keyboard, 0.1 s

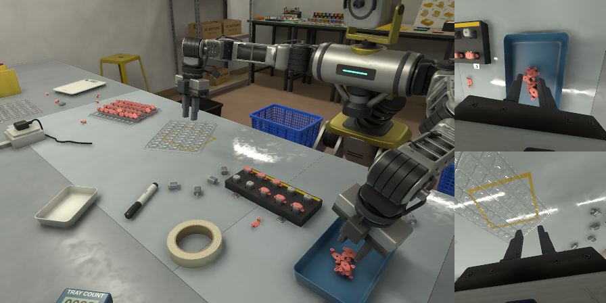R -128 375 936, -12 98 -13, 73 0 -68, 31. L 227 436 424, -1 95 31, 56 27 -78, 31. Base. Camera 486, -1 48 88, 100 2 0

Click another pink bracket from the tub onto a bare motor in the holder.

-
